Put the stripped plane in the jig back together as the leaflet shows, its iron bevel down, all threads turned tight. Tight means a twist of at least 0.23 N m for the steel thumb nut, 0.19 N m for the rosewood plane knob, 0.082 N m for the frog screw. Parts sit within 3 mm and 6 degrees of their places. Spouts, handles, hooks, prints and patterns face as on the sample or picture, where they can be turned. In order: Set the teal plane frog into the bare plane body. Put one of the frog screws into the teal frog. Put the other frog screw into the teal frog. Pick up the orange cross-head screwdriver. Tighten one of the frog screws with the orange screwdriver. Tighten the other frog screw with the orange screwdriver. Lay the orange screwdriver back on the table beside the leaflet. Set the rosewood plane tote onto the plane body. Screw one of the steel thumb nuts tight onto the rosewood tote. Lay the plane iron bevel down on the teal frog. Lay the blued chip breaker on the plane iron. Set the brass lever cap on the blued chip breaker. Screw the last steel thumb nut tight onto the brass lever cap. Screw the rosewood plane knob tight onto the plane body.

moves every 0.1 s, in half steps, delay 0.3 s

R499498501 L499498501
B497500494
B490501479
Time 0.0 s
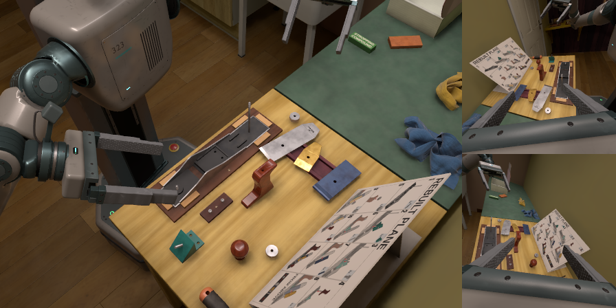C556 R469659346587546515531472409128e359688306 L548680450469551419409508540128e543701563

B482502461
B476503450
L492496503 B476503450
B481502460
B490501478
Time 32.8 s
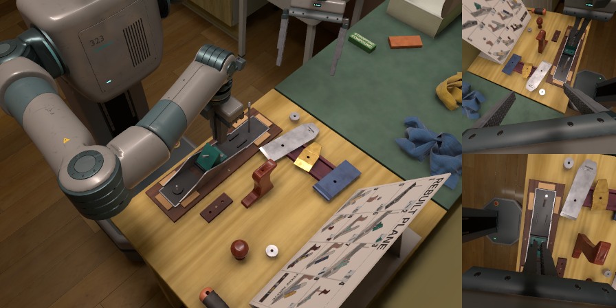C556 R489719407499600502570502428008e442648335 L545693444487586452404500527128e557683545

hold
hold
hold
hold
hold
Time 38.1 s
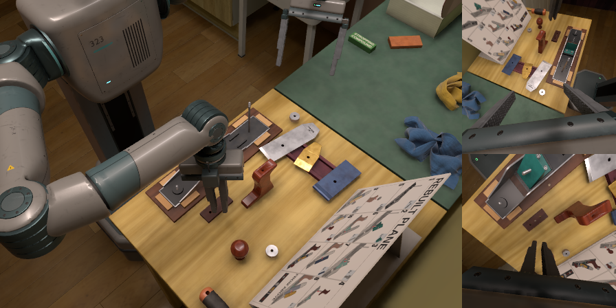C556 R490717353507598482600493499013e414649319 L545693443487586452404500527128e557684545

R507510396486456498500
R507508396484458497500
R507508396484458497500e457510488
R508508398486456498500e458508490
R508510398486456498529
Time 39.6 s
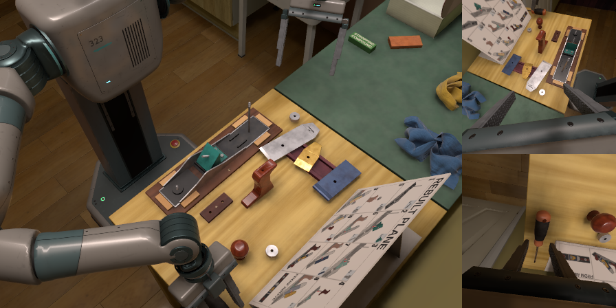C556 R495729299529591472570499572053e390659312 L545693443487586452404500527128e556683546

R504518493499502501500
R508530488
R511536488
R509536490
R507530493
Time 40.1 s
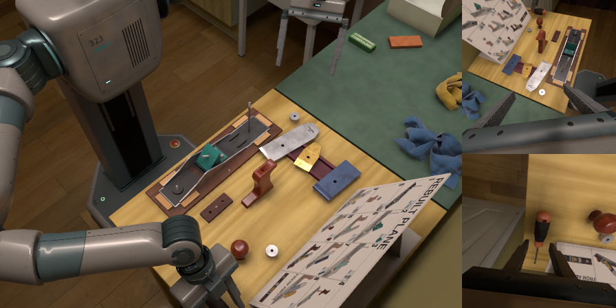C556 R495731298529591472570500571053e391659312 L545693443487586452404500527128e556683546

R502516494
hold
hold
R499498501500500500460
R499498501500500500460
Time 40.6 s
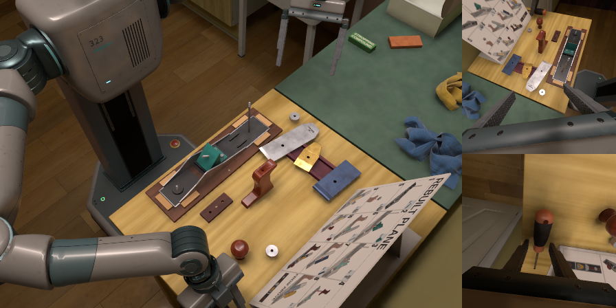C556 R498738296528592472570500571053e394663312 L545693443487586452404500527128e556683546

R499498501500500500461
hold
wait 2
R497488500 L490494494500498500497
R497474503 L481486486500498500488
R488454513504504501500 L464476468497494500500
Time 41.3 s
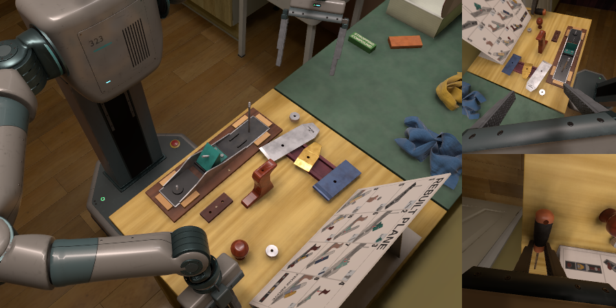C556 R498738296528592471570500571028e394663312 L545693443487586452404500527128e556683546

R478444531510506504500 L449466452497492500488
R458444556520512507500 L433456437497488500500
R443452583529516512500 L423448427494488500488
R432456597535518515500e484470500 L417444421494486500500e537458375
R431458607536520516500e486472501 L416444420494486500488e529442371
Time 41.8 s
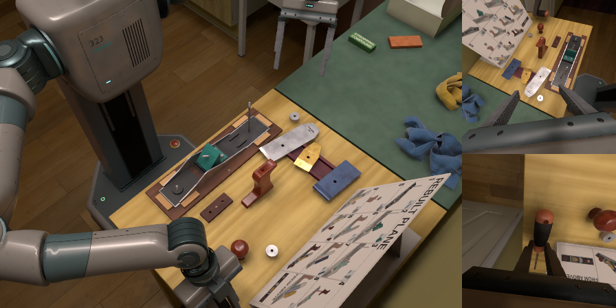C556 R496731299527593474572499569028e393660312 L539689437488586450403500523104e559684538

R436456609535522518500e492474500 L415444421496486502500e523434365
R446454612535524518500e503478503 L415444421496486502488e515426372
R463448611532526518500e522476506 L417446421495486503500e502422374
R477444613531528519500e533474508 L419446423493486502491e496422376
R495440614528530520500e553470512 L424450429494488500500e490418394
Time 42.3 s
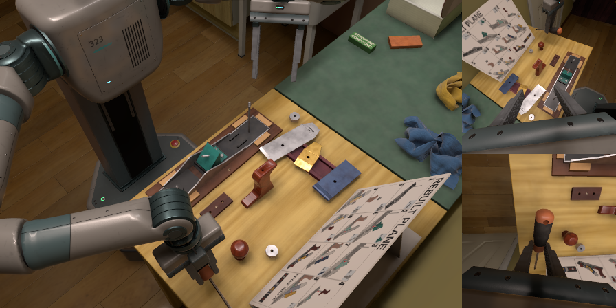C556 R482721321513599495582492556028e388653312 L521677420494584447401501513068e567675509

R512436613525532520500 L433456440494490500497e485422414
R529432612522532520500 L451466456496492502500
R540430608520534520500 L467478474
R549434608518532519500 L484486488
R553436609518532516500 L493494496
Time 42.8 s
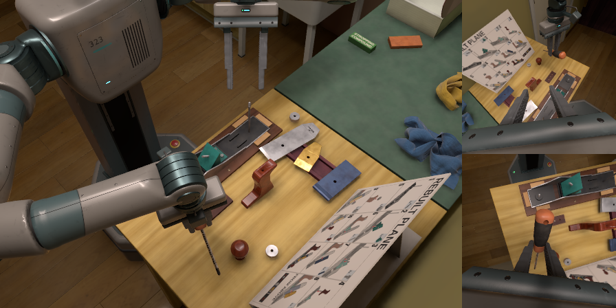C556 R480709345500599515594494534028e395647314 L504667403499582443400501503056e566655483

R556442609522528511500e577478534
R559448608524526506500e564486530
R558458600525522499500e551496524
R555468589522518496500
R541478566518514495500
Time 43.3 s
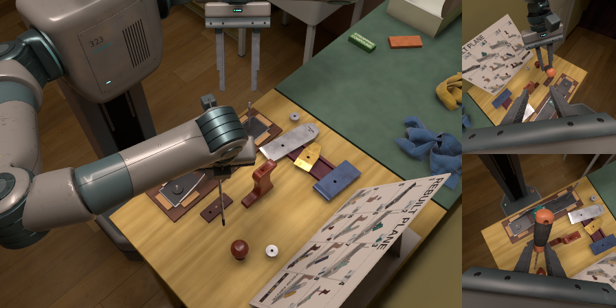C556 R491695369493595531599504510028e414640321 L502665401499582443400500501056e564651477

R527486545512508495500
R514492523508504497500
L497498500
hold
hold
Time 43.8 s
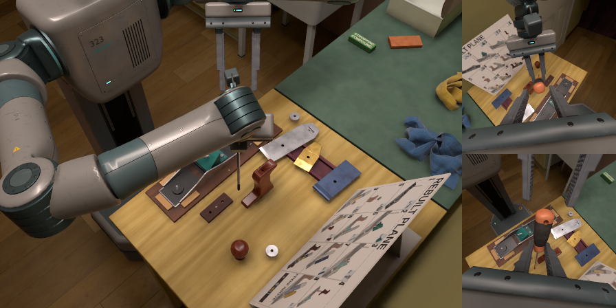C556 R502689385499590544600501499028e423639325 L502665401499582443400500501056e564651477

hold
hold
hold
R496498502
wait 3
L500508494
L499520486
R497498500 L500538476500498500500
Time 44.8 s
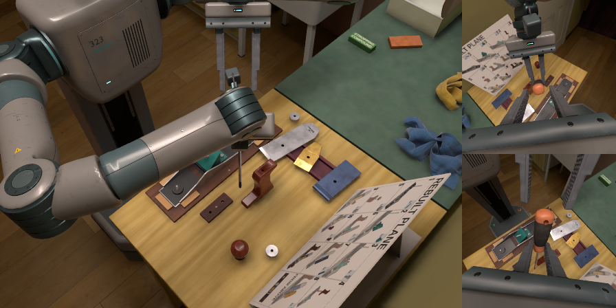C556 R502689386500589545600501499028e423640325 L502665401499582443400500501056e564651477

L500550467
L498554463
L498554463
L497544468
L497534476
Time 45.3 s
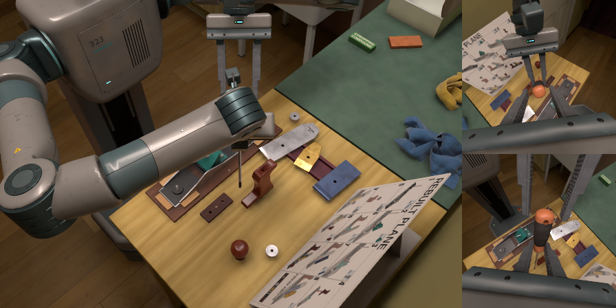C556 R502689386500589545600501499028e423640325 L502670397499582443400500501056e564656475

L496518486
hold
L497500500
L499500501500500500460
L499498501500500500460
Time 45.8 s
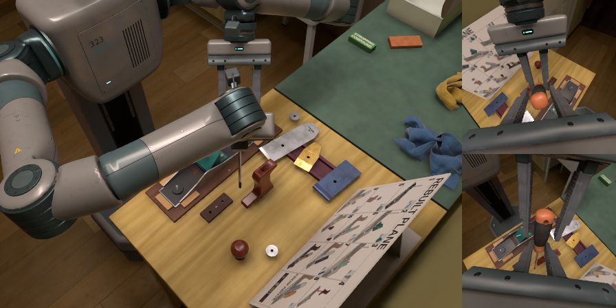C556 R502689386500589545600501499028e423640325 L502680390499582443400500501056e564663471

L499498501500500500460
L499498501
hold
hold
hold
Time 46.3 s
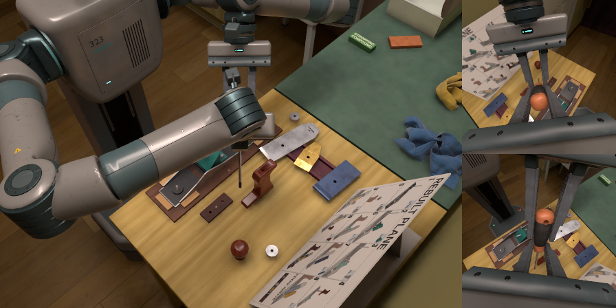C556 R502689386500589545600501499028e423640325 L502680390499582443400499501035e564663471

hold
R497498500499500499522
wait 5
R498488496
R497472489
R497448476503500500500
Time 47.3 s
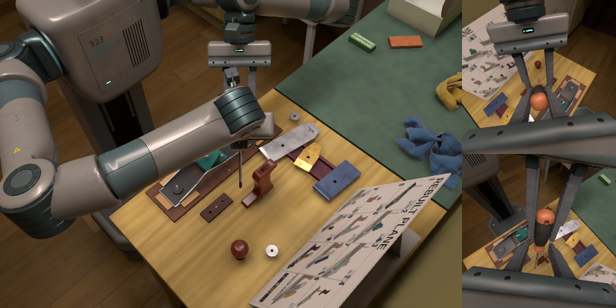C556 R502689386500589545600500499050e423640325 L502680390499582443400500500035e564663471

R494434468503502500500 L496496502
R478442459503512500500 L497490503501498499500
R459462456500526500500 L496482504506494500500
R441490455500538500500e404492463 L495466506511488499500
R431506457501544499500e389498460 L492452509518484498500e486418471
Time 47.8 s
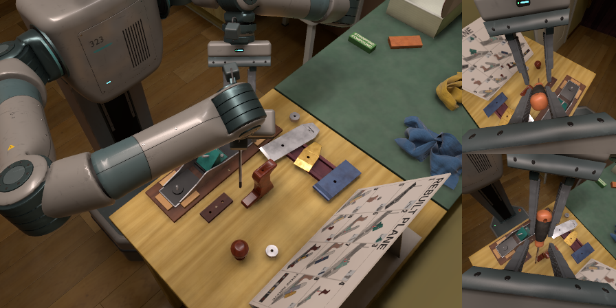C556 R502680381501589546600500498050e422637325 L502680390499582443400500500035e564663471

R425518460501546499500 L491444516524478497500e480388474
R425520460501546499500 L493446523528474498500e476376484
R427522462501546499500 L496468531531474501500e477396493
R430520462503548500500 L499494537533476505500e482420502
R430522462503548500500 L498522541533476508500e488444508
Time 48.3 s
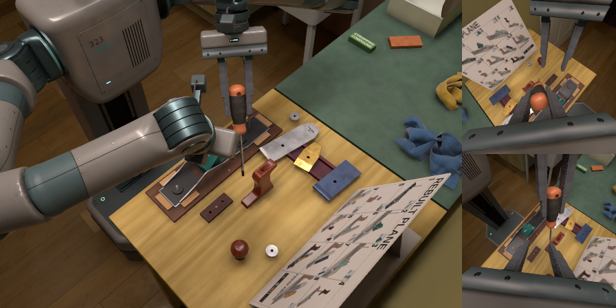C556 R488680371515588544595500468050e401635318 L501672392506589454401501489035e561650467

R428522460503546500500 L493534544535478509500e489456506
R428522460501546499500 L477534541533478511500e484462494
R427520459501546499500 L459526534532478512500e480472474
R425520460501546499500 L443524522528480514500e478486456
R425520460501546499500 L438526512523484513500
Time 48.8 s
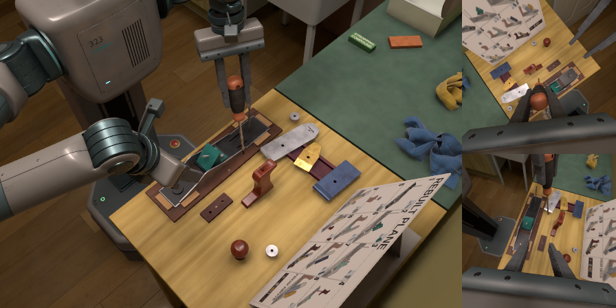C556 R472685362531588537577500436050e373638313 L500674400508598480404502471035e557631467

R427522459501548501500 L454540507515490508500
R428520460501546501500 L473550506507494504500
R434518463501542501500 L490548505
R442516469500538500500 L497536503500500503500
R455512476500530500500 L500520503
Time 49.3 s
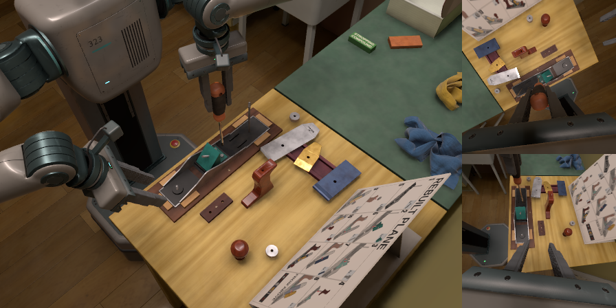C556 R456690352544587524548500413050e347642316 L489681403501600499409501459035e553628458

R466508484500520500500
R483504493500510500500
hold
hold
hold
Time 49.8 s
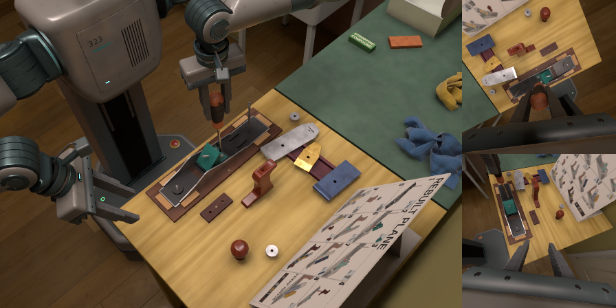C556 R445694346549586513526500403050e330648321 L489688404500600499409500459035e554633457

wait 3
R502496504 L500496506
hold
L502498504
hold
R500498503
hold
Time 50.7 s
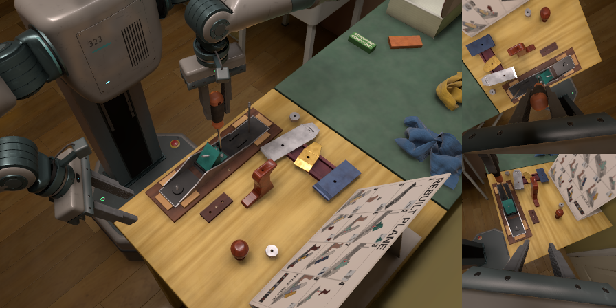C556 R445694346549586513525501403050e330648322 L489688404500600499409500459035e554633457

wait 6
L501502501
L504506498501500501500
L504508496
L504510496
L501510499
L501512501500500500500
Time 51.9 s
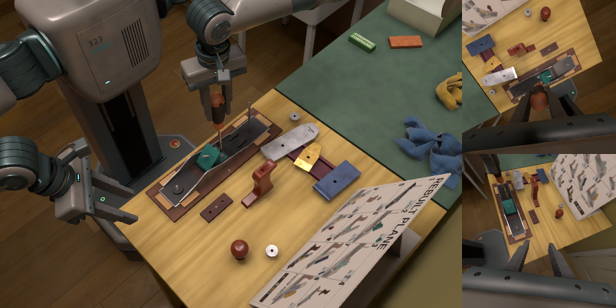C556 R445694346549586513525500403050e330648322 L489689403500600500409500459035e554634457

L500512503
L500512503
L500510503
L500498503
hold
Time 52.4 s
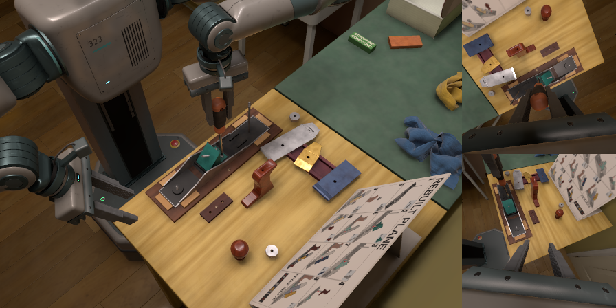C556 R445694346549586513525500403050e330648322 L490691402499600501409500459035e554636456

hold
hold
hold
hold
L500500503500512500500
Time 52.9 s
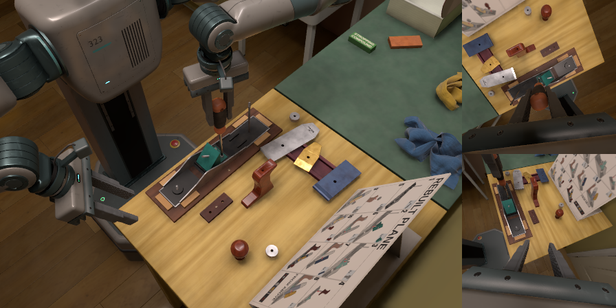C556 R445694346549586513525501403050e330648321 L490691402499600501409500459035e554636456

L500502503500528500500
L500504503500554500500
L500504503500578500500
L500504503500604500500
L500504503500622500500
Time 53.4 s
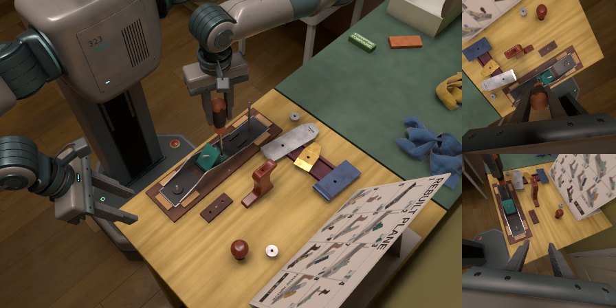C556 R445694346549586513525500403050e330648322 L490691402499600501406500465035e554637456

L502504504500632500500
L502504504500634500500
L502504504500636500500
L500504503500636500500e498538485
L500504503500636500500
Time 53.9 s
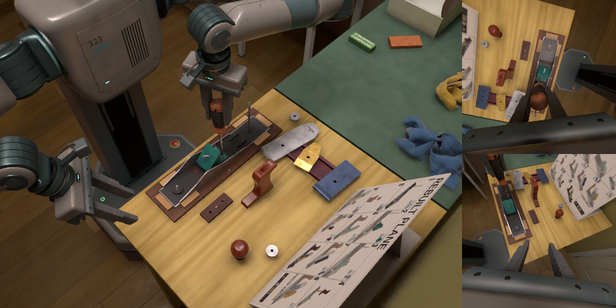C556 R445694346549586513525501403050e330648321 L490691402501600501414500550035e554643453

L500504503500634500500
L500504503500632500500
L500504503501628501500e500514497
L500504503501628501500e501508501
L500504503500630500500
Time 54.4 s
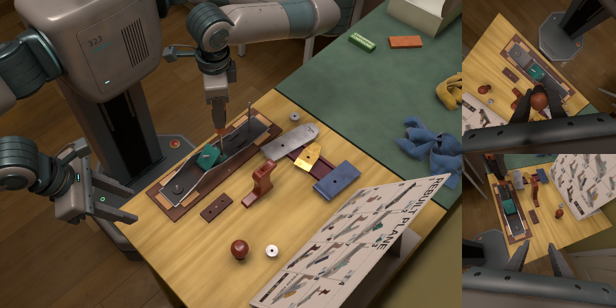C556 R445694346549586513525500403050e330648321 L490692402501600500489500599035e554651449

L500504503500632500500e499508499
L500504503500628500500e500502503
L500504503501626501500
L500504503500624500500e500518497
L500504503500620500500e503482511
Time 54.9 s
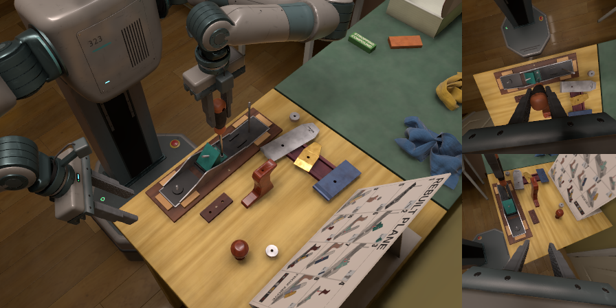C556 R445694346549586513525500403050e330648321 L490692402501600499584500555035e554654449

L500504503500612500500e507442528
L499500504500584500500e508420536
L500492503500538500500e502428528
L500488503500488500500e497444519
L500488503500446500500
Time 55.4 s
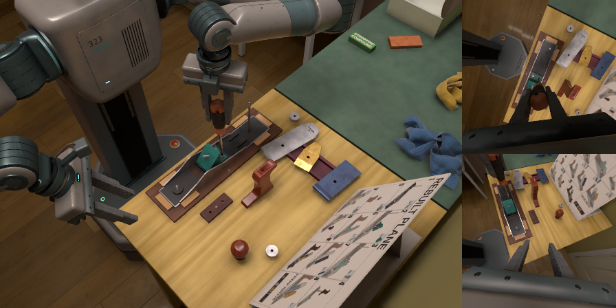C556 R445694346549586513525500403050e330648321 L490692402500600499595500468035e555650451

L500490503500414500500
L502494504500390500500
L502496504500376500500e495462512
L500498503500370500500
L499498504500368500500e492456515
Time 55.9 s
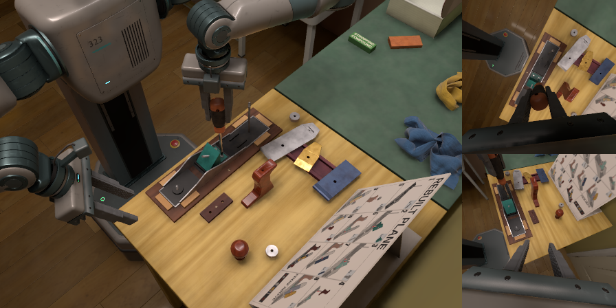C556 R445694346549586513525501403050e330648322 L490690402500600499600499493035e554638455

L499498504500368500500
L500498503497368500500
L500498503499372501500
L500498503500374500500
L500496503500374500500
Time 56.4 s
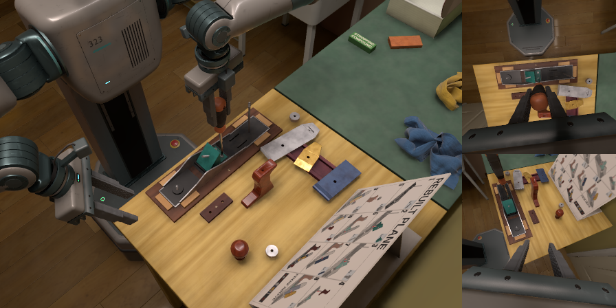C556 R445694346549586513525501403050e330648322 L490690402501600500560499580035e553629458

L500498503500370500500
L499498504499368499500
L499498504500368500500e485458514
L499496504499368499500
L500496503500366500500
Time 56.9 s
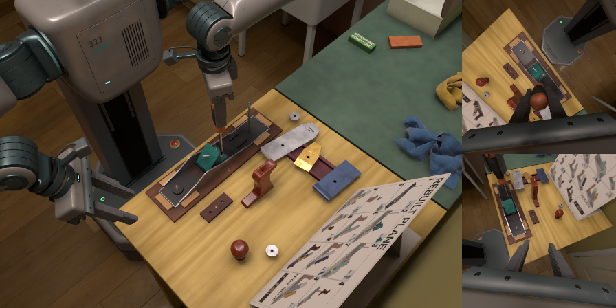C556 R445694346549586513525501403050e330648321 L490690402501600501465499594035e551621461

L500498503499366499500e480454514
L500498503500366500500
L500498503499368499500
L500496503499368499500e472448513
L500496503499366499500
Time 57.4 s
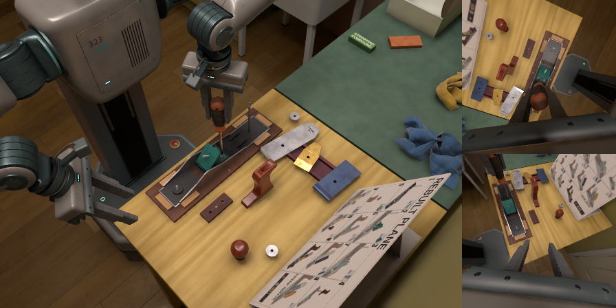C556 R445694346549586513525501403050e330648322 L490690403500600501402500518035e547611464

L500496503500370500500
L499498504500382500500e467454510
L500500503500406500500
L500508503500442500500
L500514503
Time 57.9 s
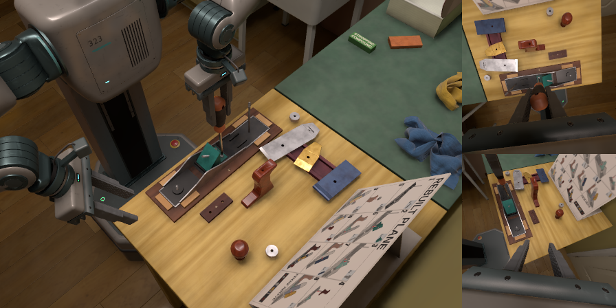C556 R445694346549586513525501403050e330648321 L490690403499600501433500426035e541600467

hold
hold
hold
L500504503500532500500
L502504504500564500500
L502504504500598500500e531544490
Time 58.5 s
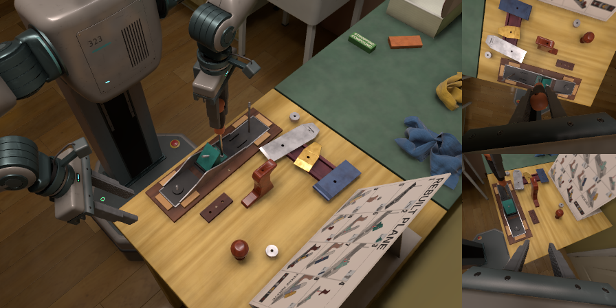C556 R445694346549586513525500403050e330648321 L490692402499600500462500407035e537595468

L502504504500616500500
L502504504500628500500
L502504504500630500500e533554484
L502504504500630500500
L502504504500630500500
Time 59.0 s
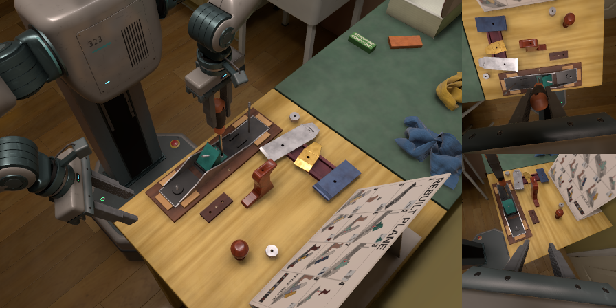C556 R445694346549586513525501403050e330648321 L490692402499600501429500430035e541601466

L500504503500632500500e525552484
L500504503501632501500
L500504503501632501500
L500504503501632501500e522550487
L502504504501630501500
